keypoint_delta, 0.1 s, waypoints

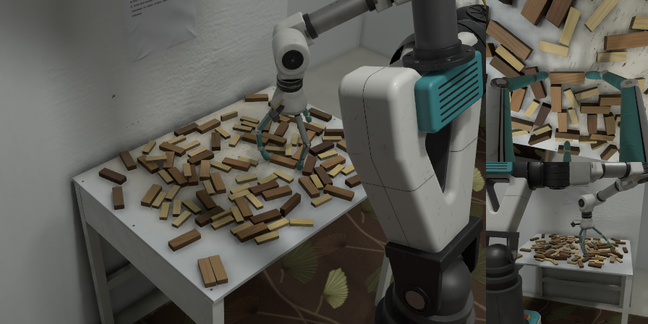R 118 867 1229, 3 100 6, -54 -3 84, 145, tips 0 -50 199, 42 24 199, -119 69 177. Base. Camera 881, 1 59 81, 100 -1 0

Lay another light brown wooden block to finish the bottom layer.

R499500500489498517512500482t500508500i494496500m501499501 B500500500
